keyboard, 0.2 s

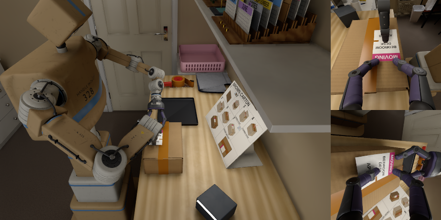R -68 729 780, 1 74 67, 1 -67 74, 29, tips 0 -23 146, 0 23 146. L -66 744 850, -1 64 -77, -100 0 2, 31, tips 0 24 146, 0 -23 147. Base. Camera 872, -1 60 80, 100 2 0

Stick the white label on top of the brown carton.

L> d1 r1 z2
